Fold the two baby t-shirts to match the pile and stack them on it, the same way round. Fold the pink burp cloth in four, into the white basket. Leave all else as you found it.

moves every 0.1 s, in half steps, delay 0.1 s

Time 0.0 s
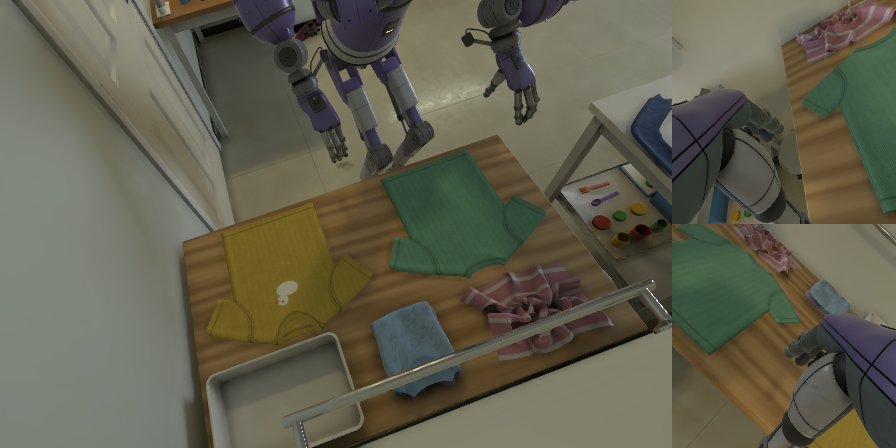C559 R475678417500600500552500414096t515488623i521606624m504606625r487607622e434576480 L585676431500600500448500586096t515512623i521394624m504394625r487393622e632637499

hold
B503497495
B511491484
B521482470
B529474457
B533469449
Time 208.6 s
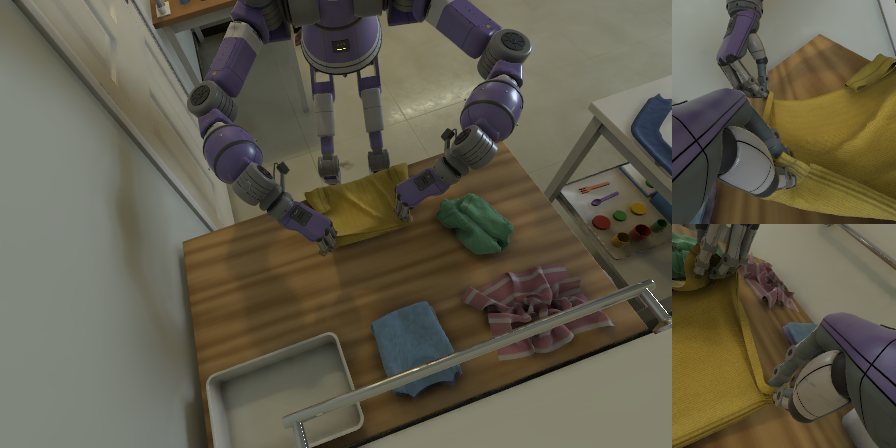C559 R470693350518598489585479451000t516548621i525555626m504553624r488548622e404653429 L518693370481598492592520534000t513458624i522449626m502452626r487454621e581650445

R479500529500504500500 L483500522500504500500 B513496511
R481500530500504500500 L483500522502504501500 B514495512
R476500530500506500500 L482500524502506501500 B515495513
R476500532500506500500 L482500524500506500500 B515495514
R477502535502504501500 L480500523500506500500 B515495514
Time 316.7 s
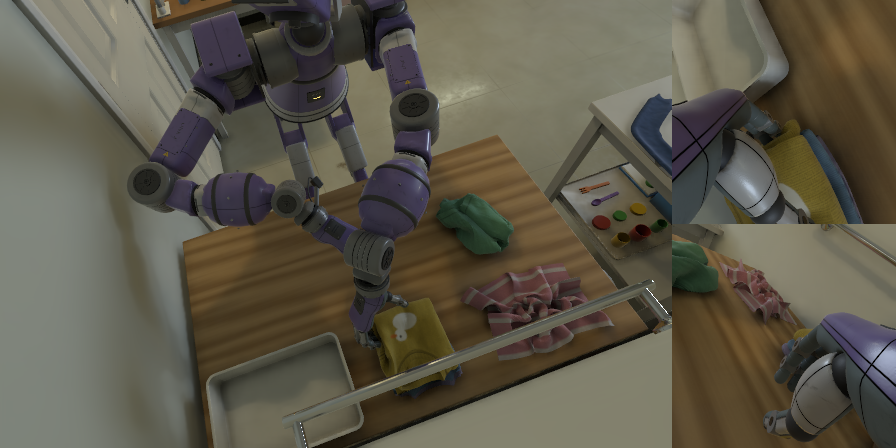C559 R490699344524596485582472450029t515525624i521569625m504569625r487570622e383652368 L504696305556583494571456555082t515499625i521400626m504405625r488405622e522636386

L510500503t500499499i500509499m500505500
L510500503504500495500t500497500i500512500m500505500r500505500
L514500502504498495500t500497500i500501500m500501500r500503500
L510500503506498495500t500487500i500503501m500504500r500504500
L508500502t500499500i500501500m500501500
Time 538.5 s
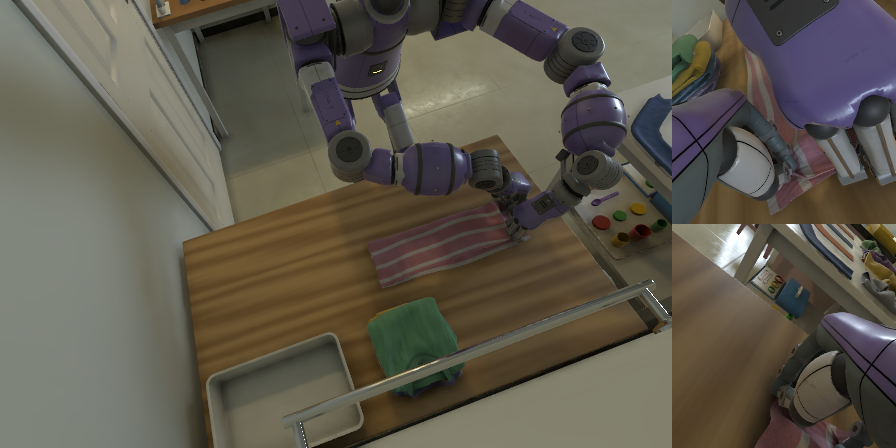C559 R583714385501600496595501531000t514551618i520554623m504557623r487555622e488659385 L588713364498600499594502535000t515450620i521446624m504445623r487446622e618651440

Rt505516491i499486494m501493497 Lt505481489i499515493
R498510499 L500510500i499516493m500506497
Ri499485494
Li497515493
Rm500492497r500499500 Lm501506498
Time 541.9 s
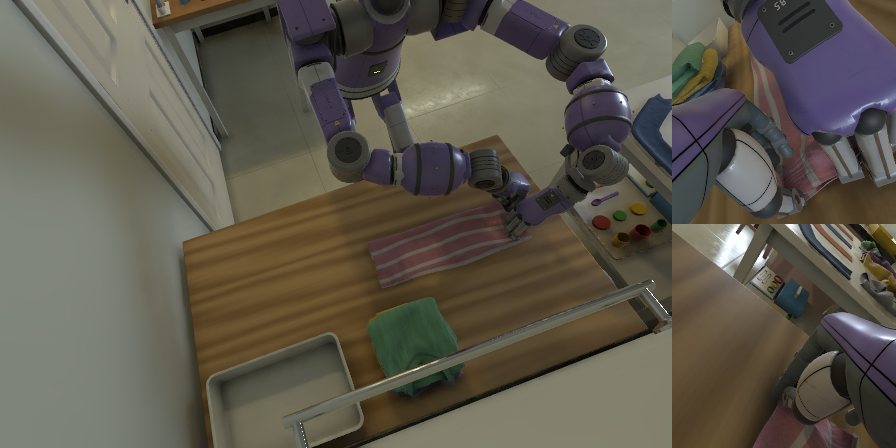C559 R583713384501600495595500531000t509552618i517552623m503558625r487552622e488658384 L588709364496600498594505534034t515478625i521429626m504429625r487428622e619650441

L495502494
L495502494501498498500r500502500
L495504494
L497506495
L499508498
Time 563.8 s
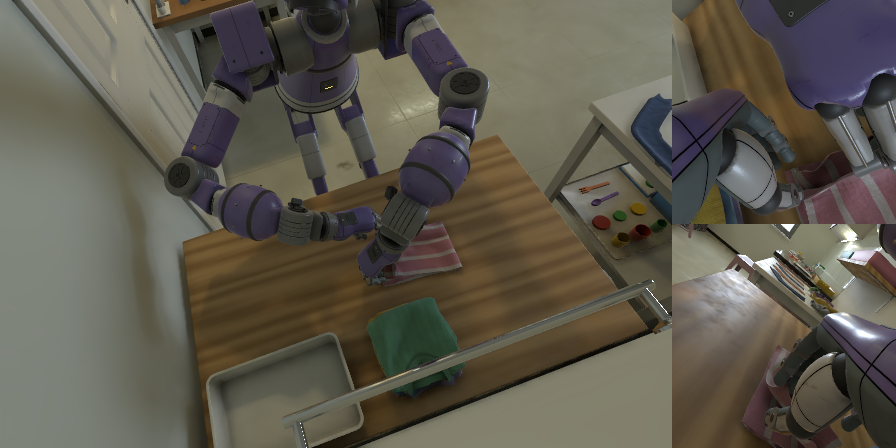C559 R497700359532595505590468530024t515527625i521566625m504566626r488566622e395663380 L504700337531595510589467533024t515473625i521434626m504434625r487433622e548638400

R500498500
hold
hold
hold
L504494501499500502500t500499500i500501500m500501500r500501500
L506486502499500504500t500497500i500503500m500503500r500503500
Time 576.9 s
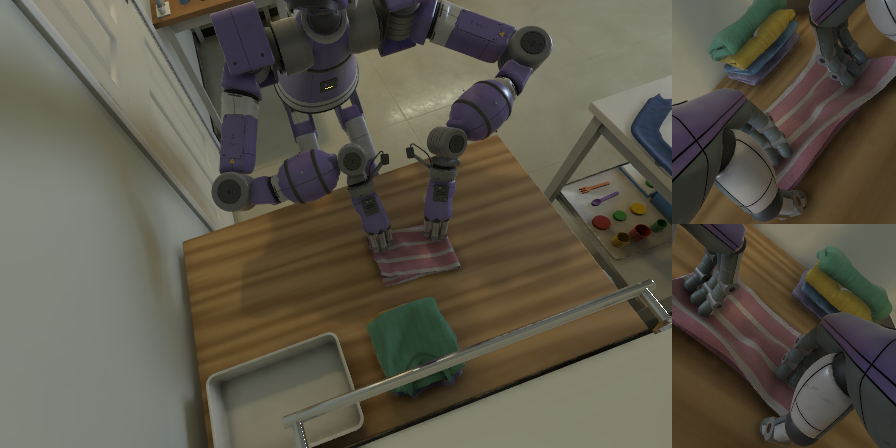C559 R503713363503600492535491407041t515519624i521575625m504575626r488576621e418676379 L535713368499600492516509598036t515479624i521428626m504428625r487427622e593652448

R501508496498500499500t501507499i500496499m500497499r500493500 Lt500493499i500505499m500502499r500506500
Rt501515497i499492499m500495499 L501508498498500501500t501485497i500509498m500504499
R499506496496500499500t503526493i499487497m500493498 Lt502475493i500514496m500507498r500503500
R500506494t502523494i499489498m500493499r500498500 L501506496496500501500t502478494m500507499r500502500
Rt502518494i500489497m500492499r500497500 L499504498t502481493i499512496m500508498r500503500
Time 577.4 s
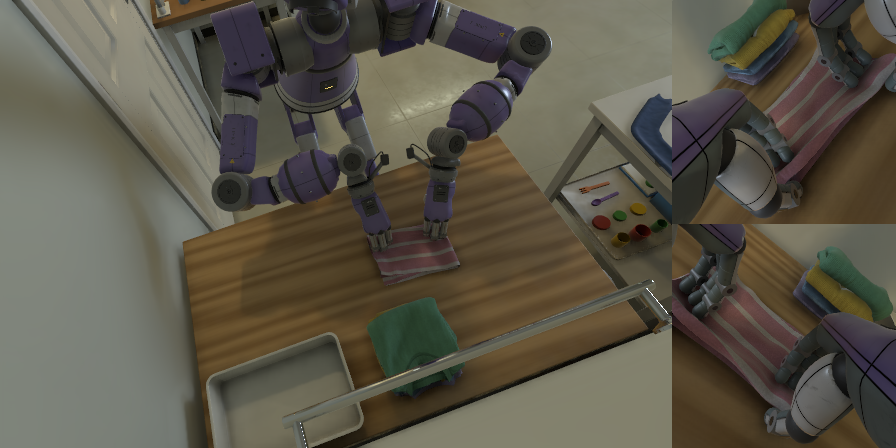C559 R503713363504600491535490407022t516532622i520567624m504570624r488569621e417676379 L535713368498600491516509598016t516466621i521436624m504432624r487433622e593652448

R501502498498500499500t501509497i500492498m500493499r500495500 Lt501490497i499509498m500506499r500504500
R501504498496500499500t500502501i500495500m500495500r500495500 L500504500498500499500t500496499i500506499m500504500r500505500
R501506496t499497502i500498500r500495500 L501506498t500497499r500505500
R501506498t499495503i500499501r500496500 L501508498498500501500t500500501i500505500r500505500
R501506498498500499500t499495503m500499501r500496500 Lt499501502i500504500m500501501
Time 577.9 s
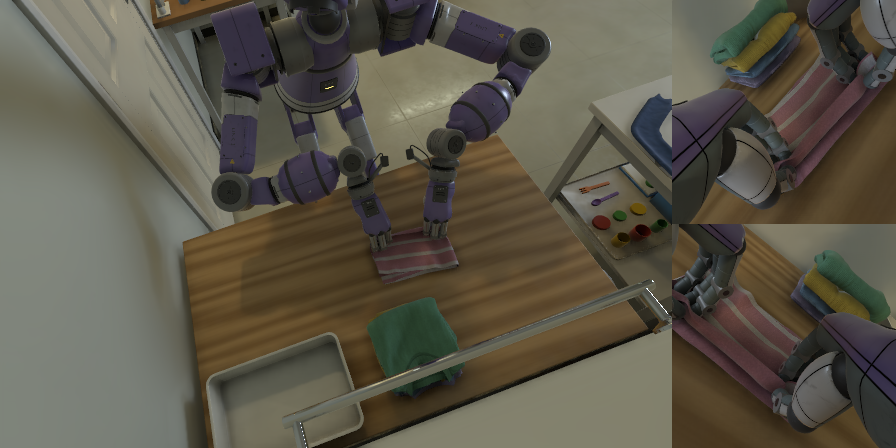C559 R503713362505599488535487407001t517544619i520559623m504562623r488563621e417676379 L535713367498599488516512598000t517456619i521442623m504439623r487439622e593653448

R501508498t499494503i500502501 Lt499503502i500502500
Rt500499501i500500501m500499501r500497500 L501508498500500500500t499500501i500503500m500501501r500503500
R499508496500500500500t499498501i500501501 L501510498498500499500t499501501i500502500
R499508496498500499500t500503499i500497499m500498500 Lt500497499i500503499m500502500r500503500
Rt500506498i500496499m500497500r500498500 L502510499499500502500t500497499i500503499
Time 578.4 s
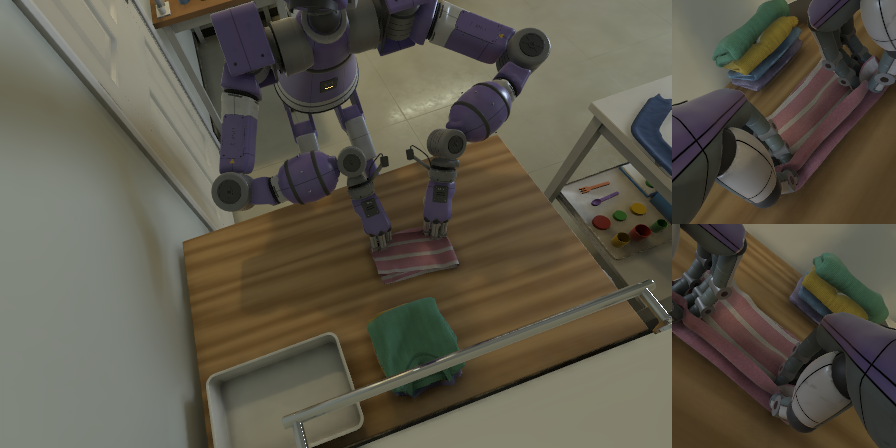C559 R503713361506599486535485408003t516540622i520558624m504560623r488558621e417677379 L534713367498599485516515598001t517459622i521444624m504441624r487443622e593654449

R501508496498502499500t501513495i500492497m500496499 L501508498499500502500t500492497i500506498m500503499r500502499
Rt501515494i500491497m500495499 L501508498498498499500t500490497i500507498m500503499
R499508498498500499500t502520490i500488495m500494498 Lt501482492i499512495m500505498
R499508496t502521489i500486494m500494498r500499500 L501508498500500500500t502478490i499514494m501506498r500502500
R499508496500500500500t502521489m500494498 L501508498498500501500t502477489i499515494m501507498
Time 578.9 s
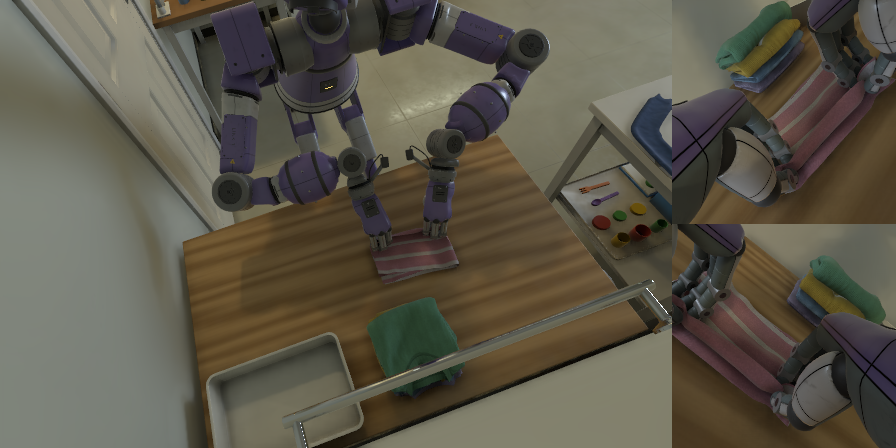C559 R504714360507598484535483408000t517544621i521557624m504557623r488556621e417677380 L534713367497599484516517597000t517458621i520444624m504443624r487444621e593654449

R501506496500500500500t502521489m500494498r500499500 Lt502477488i500516493m501507497
R501508496498500499500t502521489i498485494m500493498r500499500 L502510499t502476488i500517493r501502500
Rt502522489 L501508496500500500500i499518493m500508497
Rr500499500 Lr500502500
R499506498 L501510498500500500500t502475487r500502500
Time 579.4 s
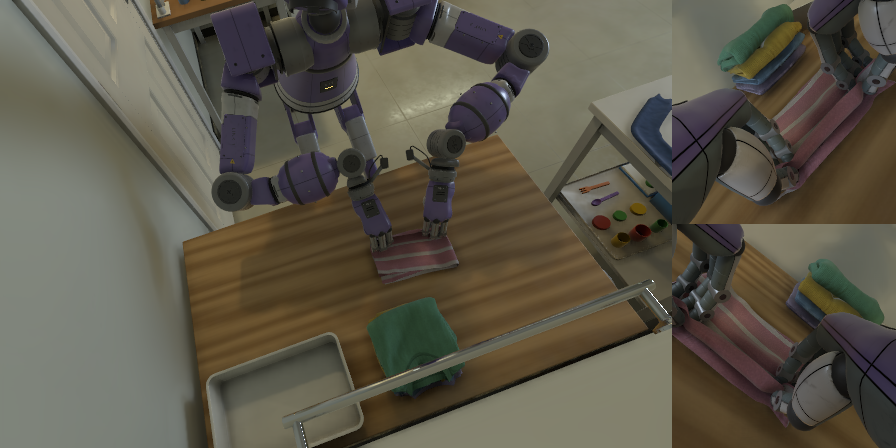C559 R504714360507598482535481408000t516544621i521556624m504555623r488554621e417677380 L534713366497598482516519597000t517457622i520444625m504445624r488447622e593655450

R499508498i498484494m501493498r500499500 Li501519492m500507497r500502500
L504508499t503475487
R499508498t503523489 Lm501507497
Ri500483493r500499500 Lt501475487m501507497
Rt504524488m500493498 Lr500501500
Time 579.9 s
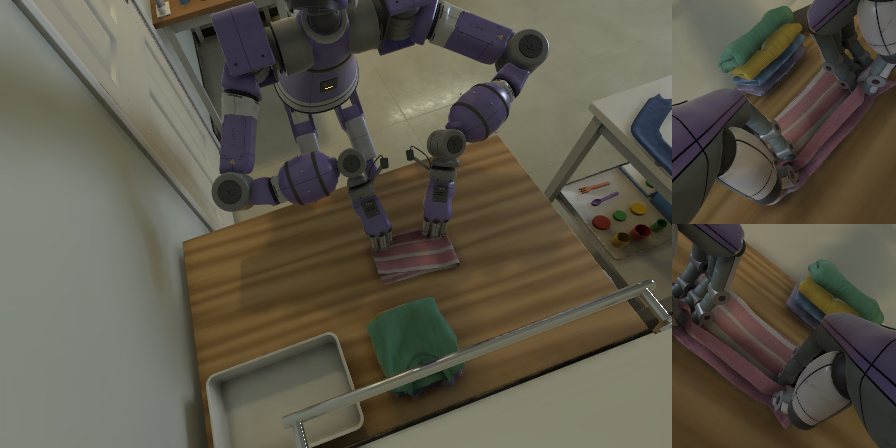C559 R504713360507598482535481408000t515544621i519557625m504555623r488553621e417677380 L534713366497598481516519597000t519457622i524445625m504446624r488448622e593655450

Rr500499500
Ri501482492r500499500 Lt501474487m500507497
hold
R499508498 Lr500501499
R499506496 Li496519492r500502499
R497506495500502500500 Lm501507497
R499504496t503520491i501485494m501494498 Li496520491
R499502496t503516493i501487495m501495498
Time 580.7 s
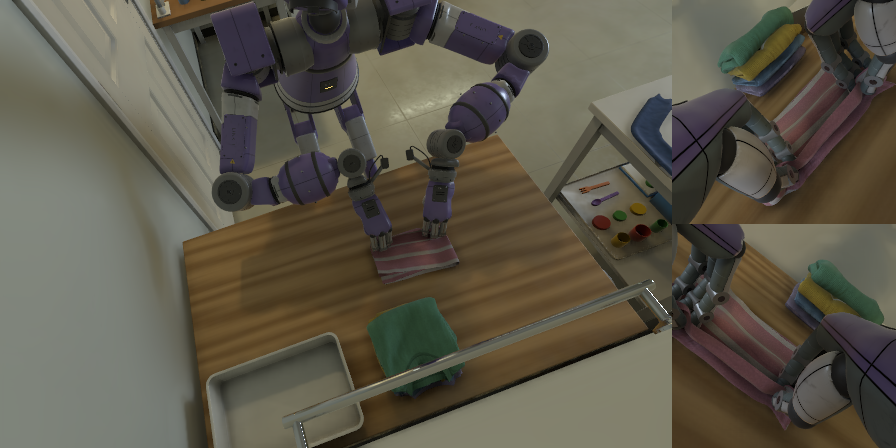C559 R504713359507598482534481408000t515544621i519557625m503554624r488552621e417677380 L534713366496598481516519597000t517456622i521444626m504447624r488449622e593655450

R500500494499500502500t502514495i501488496m501496499 Lt502474486m501508496
R500500492498500499500t501506498i501493498m500498500r500502500
R502498494498500499500t500495502i501500500m500503501r500506500 Lr500501500
R502498494t499491502i501502500m500504501r500507500
R502496494498500499500t499488502i500505500m500507501r500508500
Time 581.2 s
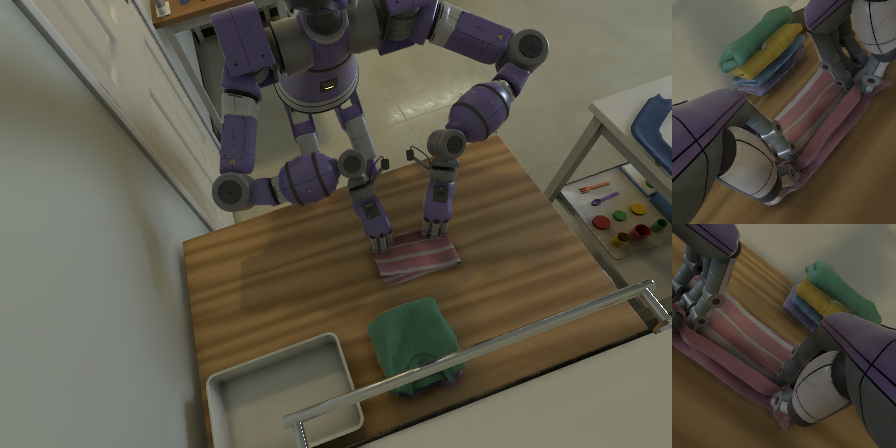C559 R504713358507598481534480408000t516541623i521557625m504556625r488555621e417677379 L534713366497598481516519597000t520456622i525445625m505448624r488450622e593655450

R502496494t499489501i500505500
R502498494498500499500t500490501i500504500m500504500r500504500
R504498495498500499500t500492500r500503500
R503498497498500499500t500491500i500504500m500504500r500505500
R501498496498500499500
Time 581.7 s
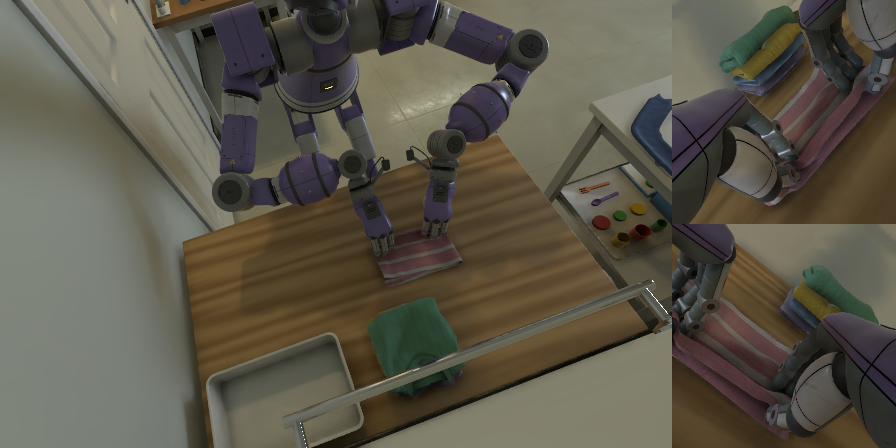C559 R505712357507598479534478409020t515528624i521563625m504563625r488563621e418677379 L534713366497598481516519597000t520456622i525445625m505448624r488450622e593655450

R502498494496500499500t500492500i500506500m500505500r500505500
R502498492t500494500i500505500m500505500r500504500
R502498494498500499500t500497500i500506500m500506500r500506500
R502498494498500499500i500505500m500505500
Ri500505500m500505500r500505500
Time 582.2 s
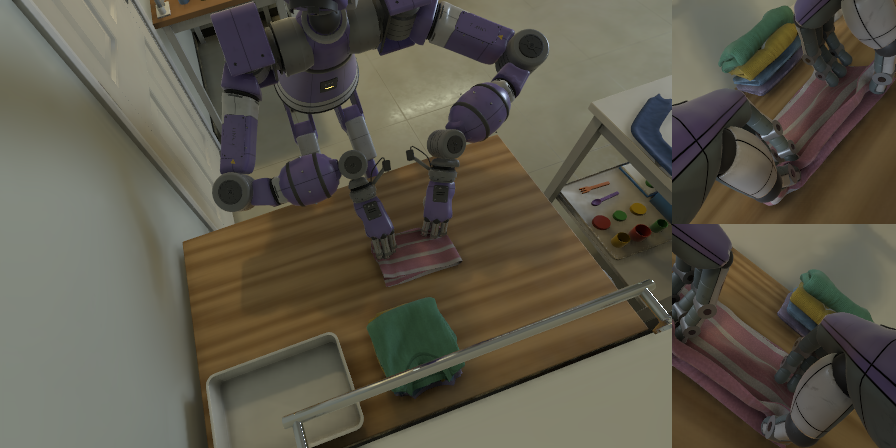C559 R505711356508597477534476409036t515519624i521570625m504570626r488570621e418677379 L534713366497598481516519597000t520456622i525445625m505448624r488450622e593655450

R501500496498500499500i500503500
hold
hold
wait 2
R501502498504500501500
R501502498510500503500
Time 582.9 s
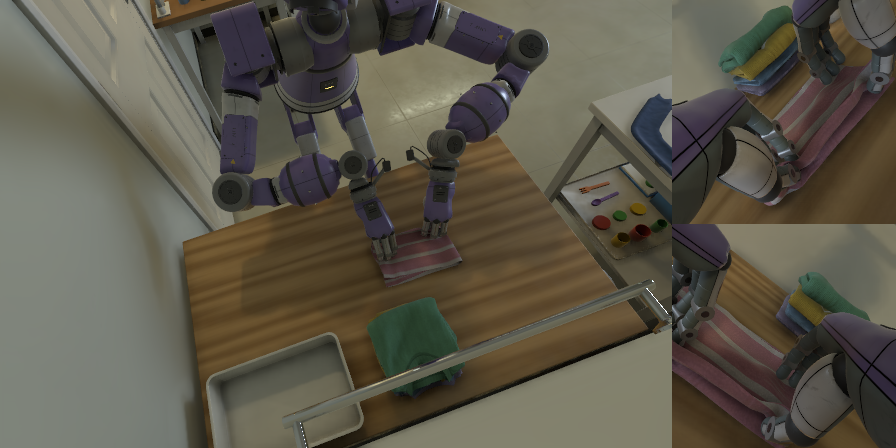C559 R506711355509597476534474409041t515519624i521574625m504575626r488575621e418677379 L534713366497598481516519597000t520456622i525445625m505448624r488450622e593655450

R502502499511500503500
R502502499511500503500
R501502498511500503500
R501502498511500503500
R502502499511500503500
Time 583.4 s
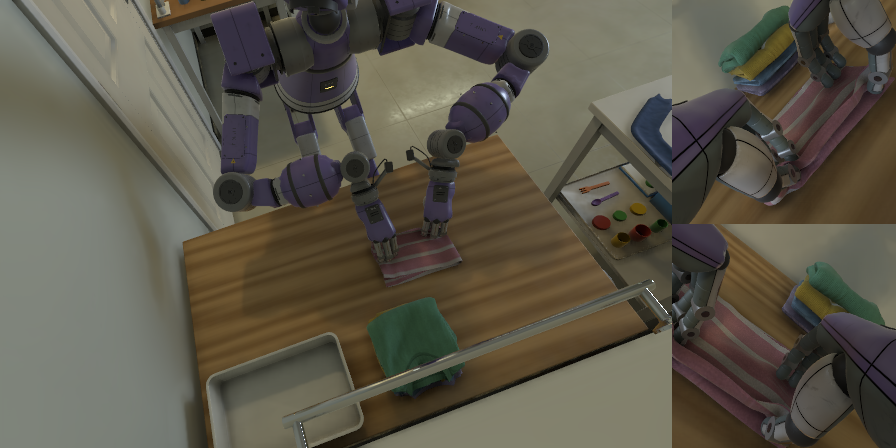C559 R506711355506599485534484407041t515519624i521574625m504575626r488575621e419676378 L534713366497598481516519597000t520456622i525445625m505448624r488450622e593655450

R502502499510500503500
R501502498506500502500
hold
hold
hold
R501502498502500501500
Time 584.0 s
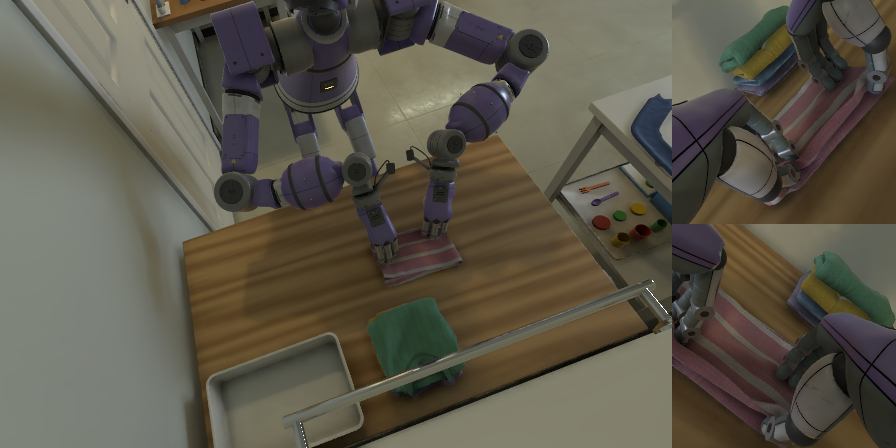C559 R506712355504600492535491407041t515519624i521574625m504575626r488575621e420675378 L534713366497598481516519597000t520456622i525445625m505448624r488450622e593655450

R501506498504500501500
R502508499506500502500
R500510500
R500512500
hold
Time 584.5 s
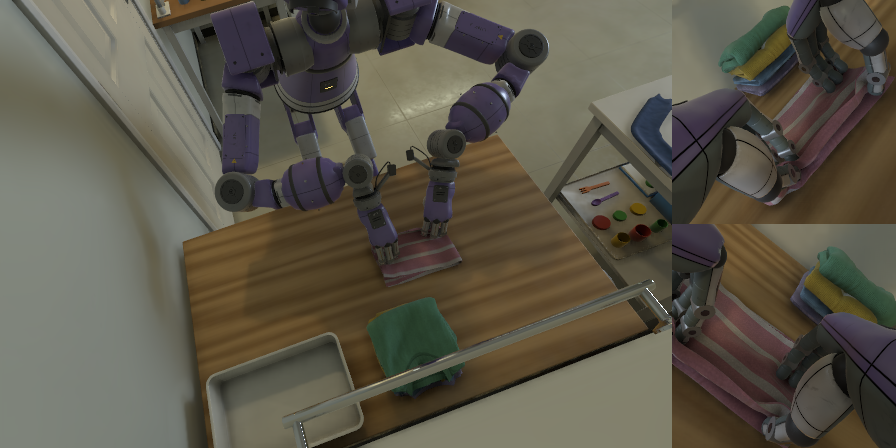C559 R506713355503600494535494406040t514519624i521574625m504575625r488575621e420675378 L534713366497598481516519597000t520456622i525445625m505448624r488450622e593655450

hold
R499510498t502500501
Rt501503500i500499500m500499500r500496500
R499510498498502499500t502511498i500495499m500497499r500494500
Rt502521495i500489498m500494498
R501510498498500501500t503530491i499484497m501491498
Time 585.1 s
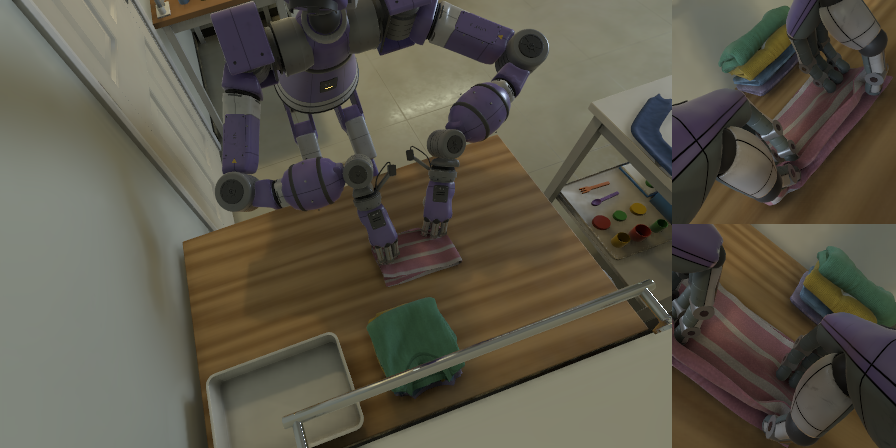C559 R506713355503600494534494406033t515524623i521571625m504573625r488571621e420675378 L534713366497598481516519597000t520456622i525445625m505448624r488450622e593655450

Rt503526491i499485496m501490498r500498500
R500506500498500499500t502515495m500492499r500496500
R498508499t500504500i500493499r500494500
R499510498498500499500t500498502i500496500m500497501
Rt499495503i501498500m500498501r500495500
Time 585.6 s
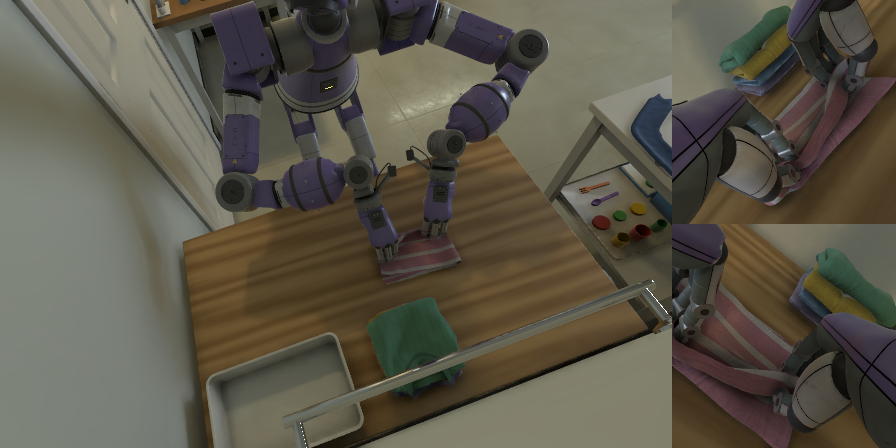C559 R506713354504600492534491407002t517545619i520560623m504563623r488564621e420676378 L534713366497598481516519597000t520456622i525445625m505448624r488450622e593655450

R499510498500500500500t499494503i501499500r500496500
R499510498500500500500t499495502i500500501m500500501
Rt499493502i500503501m500502501r500501500
R498512499500500500500t499489503i500505502m500502502r500504500
Rt499487504i501506503m500503503
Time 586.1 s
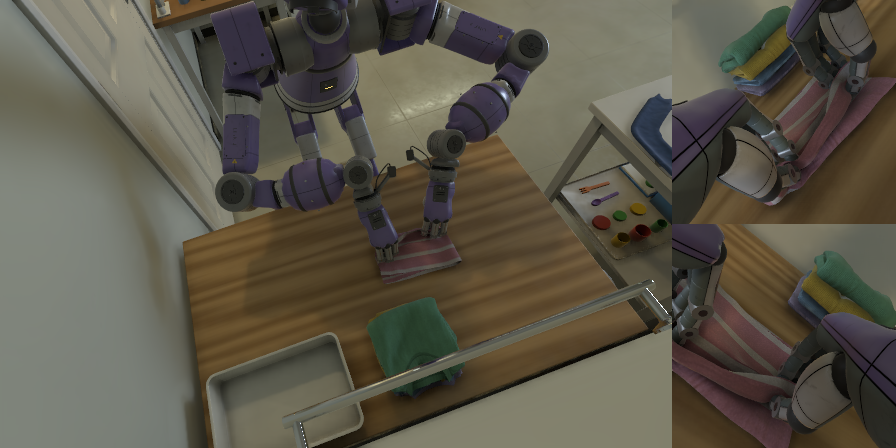C559 R506713354504599490534490407006t516539621i521559624m504562623r488561621e420676378 L534713366497598481516519597000t520456622i525445625m505448624r488450622e593655450

R498512499499500502500t499491503i500505502m500504502r500499500
R498512499499500502500t500501501i500499500m500501501r500496500
R498512499500500500500t501512496i500492497m500497499r500495500
R499512498t502519492i500487495m500495498
R499512498498500499500t503523489i499485494m500493497r500498500
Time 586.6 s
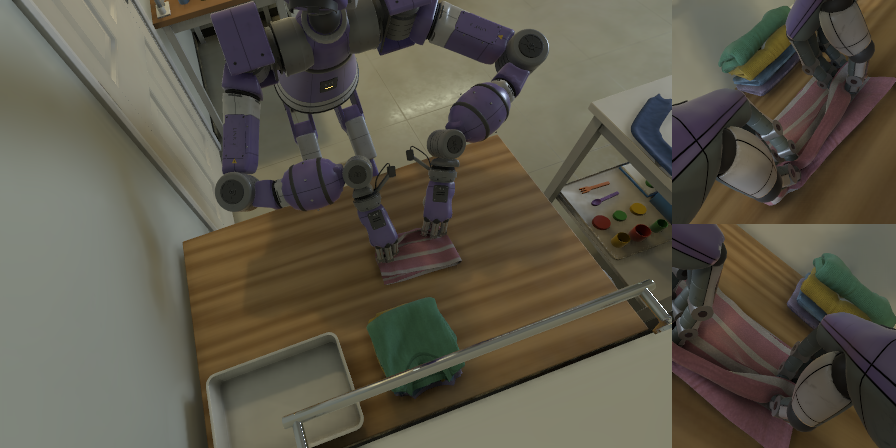C559 R507713353505599489534488407003t516542622i521559624m504561624r488560621e420676378 L534713366497598481516519597000t520456622i525445625m505448624r488450622e593655450

Rt502522489m500493498
R499510498
R499510496499502502500t503522489i500486495r500499500
Ri500485494m500493498
R499510498500500500500t503523488r500499500
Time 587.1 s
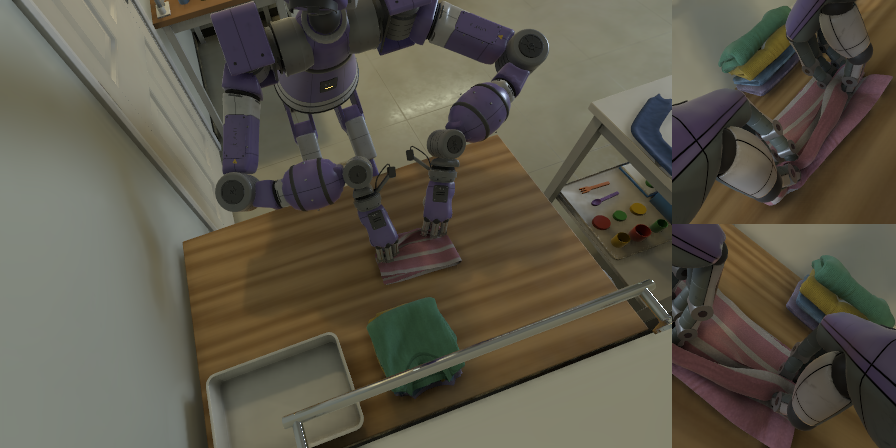C559 R507713353505599487534486407001t517543621i521558624m504560623r488558621e420676378 L534713366497598481516519597000t520456622i526445625m505448624r488450622e593655450

R499510498500500500500r500499500
R499510498i498485494m501493498r500499500
R499510496500500500500
Ri499484494r500499500
Rm500493498
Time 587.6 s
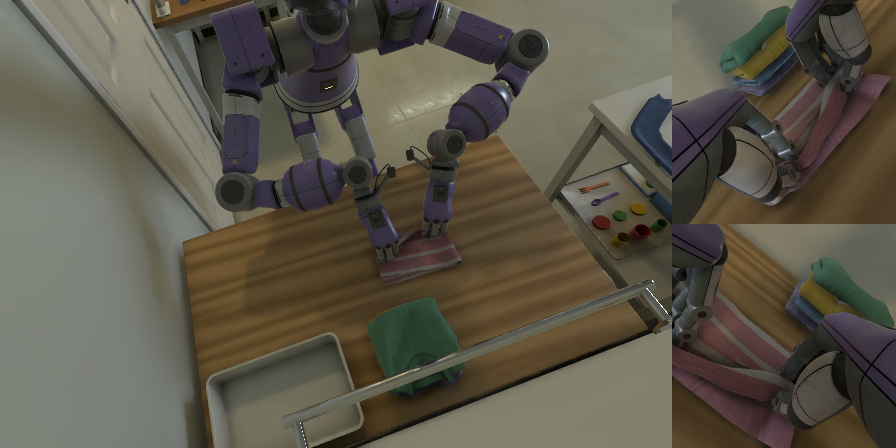C559 R507713353506599486535485407000t517543621i521558624m504559624r488556621e420676379 L534713366497598481516519597000t520456622i525445625m505448624r488450622e593655450

Rt503524488
Rr500499500
Ri499484493m501493497
Ri499483493m501492497r500499500
Rt502525487
hold
L501502498500500500500
Rr500499500
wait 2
L501500498
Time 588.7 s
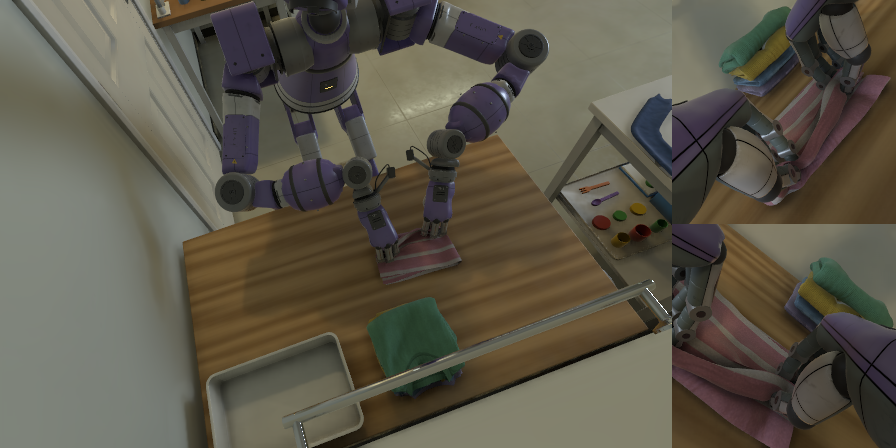C559 R507713352506599486535485407000t517543622i522557625m505558624r488555622e420676379 L534713366497598481516520597000t520456622i526445625m505448624r488451622e593655450

hold
L501502498
hold
Lt499474487m500506497
L500506500t498482492i494514494m500504498r500498500
L501508502t496497499i495505498m499498500r500494500
Lt496507502i497499500m499495502r500492500
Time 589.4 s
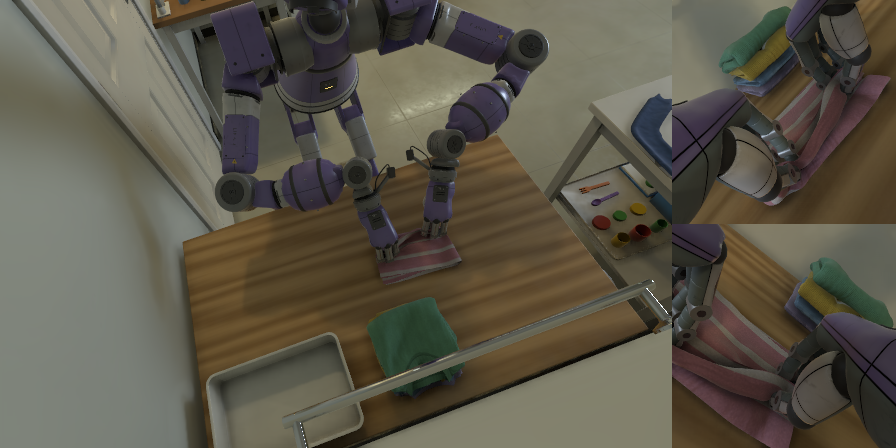C559 R507713352506599486535485407000t517543622i522557625m505558624r488555622e420676379 L534713366497598481516520597000t518456622i523444626m505448624r488450621e593655450

L504504501t497509502i499498499m500494501r500492500
L502502501t497513502i499495499m500491501r500491500
L502502501i499497499m500494501r500496500
L502500501500500500500t498516501i500495500m500494500r500495500
Lt498515501m500498500
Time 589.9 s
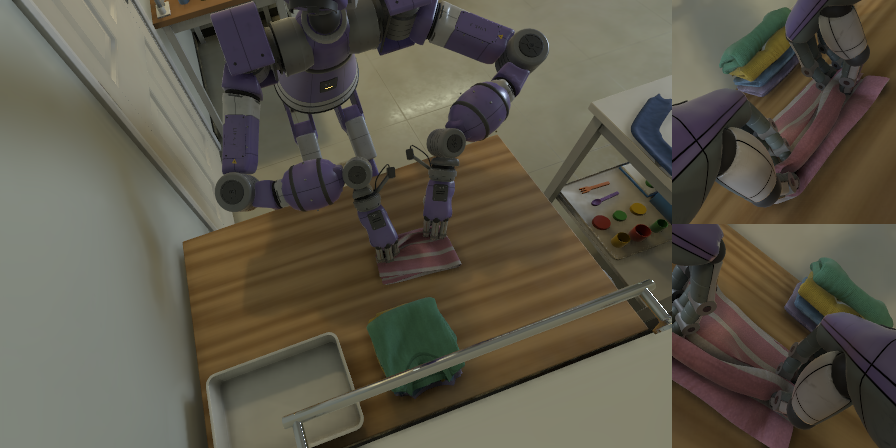C559 R507713352506599486535485407000t517543622i522557625m505558624r488555622e420676379 L534713366497598481516520597009t515463623i521440625m504438625r488438621e593655450

L502500501t499515502i500497501m500498500r500497500
hold
Li500499500
L502504501500500500500
Lt499505501
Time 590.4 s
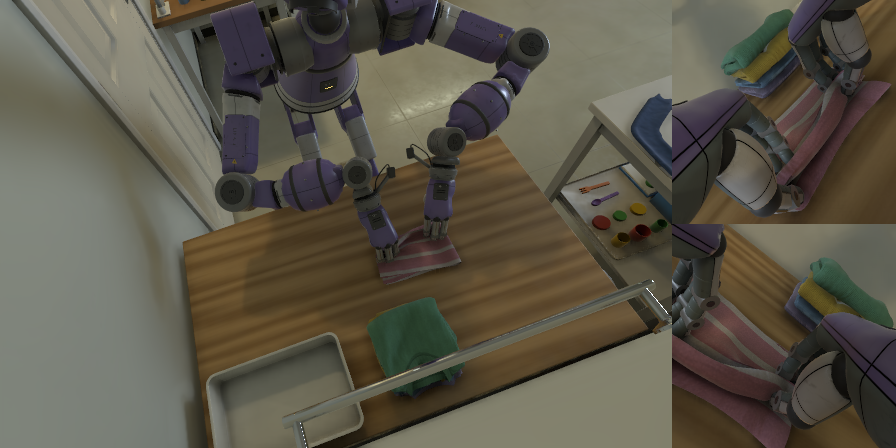C559 R507713352506599486535485407000t517543622i522557625m505558624r488555622e420676379 L534712366497598480516520597024t515475625i521436625m504436625r488435621e594655451

hold
L500506500t500496500i500502500m500501500r500505500
L499504502t501490498i500504499m500503499r500506500
L501502504t501490498i500505499
L500496506t501494498i500502499r500502500
L502488509498500499500t500501500i500498500m500499500r500497500
